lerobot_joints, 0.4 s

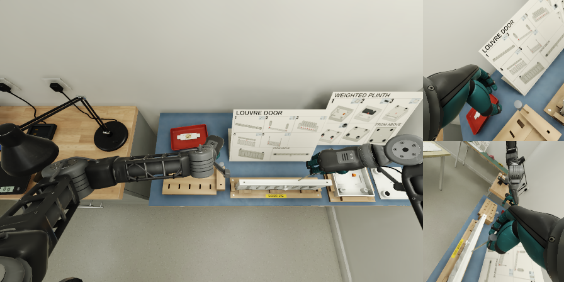R joints 27 56 -29 101 96 -86 -74, 448 -282 1138, 1 1 -100, -18 98 0, 14, tips 15 32 124, 21 60 125, 3 60 125, -10 40 66. L joints 34 34 -71 112 8 -76 70, 459 65 1025, 1 1 -100, -100 7 -1, 36, tips 15 -22 124, 23 -72 125, 6 -72 125, -10 -40 66. Torso joints 593. Base. Head 16 67. Camera 216 16 1733, 38 11 -92, 27 -96 0
{"right_j1.pos": 26.7, "right_j2.pos": 55.8, "right_j3.pos": -29.3, "right_j4.pos": 100.6, "right_j5.pos": 96.4, "right_j6.pos": -86.5, "right_j7.pos": -74.5, "right_grip.pos": 14, "right_thumb_x.pos": 15.3, "right_thumb_y.pos": 31.5, "right_thumb_z.pos": 123.9, "right_index_x.pos": 21.1, "right_index_y.pos": 60.5, "right_index_z.pos": 125.0, "right_middle_x.pos": 2.7, "right_middle_y.pos": 59.6, "right_middle_z.pos": 125.0, "right_ring_x.pos": -10.0, "right_ring_y.pos": 40.2, "right_ring_z.pos": 66.0, "left_j1.pos": 34.4, "left_j2.pos": 34.3, "left_j3.pos": -71.4, "left_j4.pos": 111.7, "left_j5.pos": 7.9, "left_j6.pos": -76.1, "left_j7.pos": 69.7, "left_grip.pos": 37, "left_thumb_x.pos": 15.2, "left_thumb_y.pos": -21.6, "left_thumb_z.pos": 124.0, "left_index_x.pos": 23.3, "left_index_y.pos": -72.2, "left_index_z.pos": 125.1, "left_middle_x.pos": 5.9, "left_middle_y.pos": -72.4, "left_middle_z.pos": 124.7, "left_ring_x.pos": -10.0, "left_ring_y.pos": -40.3, "left_ring_z.pos": 66.4, "t1.pos": 593.4, "forward.pos": 0.0, "left.pos": 0.0, "turn_left.pos": 0.0, "pan.pos": 15.6, "tilt.pos": 67.0}

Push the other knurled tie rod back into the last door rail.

{"right_j1.pos": 32.3, "right_j2.pos": 56.1, "right_j3.pos": -29.3, "right_j4.pos": 85.7, "right_j5.pos": 98.0, "right_j6.pos": -97.2, "right_j7.pos": -92.6, "right_grip.pos": 0, "right_thumb_x.pos": 16.7, "right_thumb_y.pos": 45.7, "right_thumb_z.pos": 119.2, "right_index_x.pos": 20.5, "right_index_y.pos": 50.5, "right_index_z.pos": 121.5, "right_middle_x.pos": 3.1, "right_middle_y.pos": 56.0, "right_middle_z.pos": 123.6, "right_ring_x.pos": -10.0, "right_ring_y.pos": 40.2, "right_ring_z.pos": 66.8, "left_j1.pos": 32.3, "left_j2.pos": 29.2, "left_j3.pos": -73.7, "left_j4.pos": 108.9, "left_j5.pos": 4.5, "left_j6.pos": -77.2, "left_j7.pos": 71.2, "left_grip.pos": 37, "left_thumb_x.pos": 15.3, "left_thumb_y.pos": -21.3, "left_thumb_z.pos": 124.0, "left_index_x.pos": 23.3, "left_index_y.pos": -72.3, "left_index_z.pos": 125.1, "left_middle_x.pos": 5.9, "left_middle_y.pos": -72.5, "left_middle_z.pos": 124.8, "left_ring_x.pos": -10.0, "left_ring_y.pos": -40.3, "left_ring_z.pos": 66.4, "t1.pos": 593.4, "forward.pos": 0.0, "left.pos": 0.1, "turn_left.pos": 0.0, "pan.pos": 15.6, "tilt.pos": 67.0}
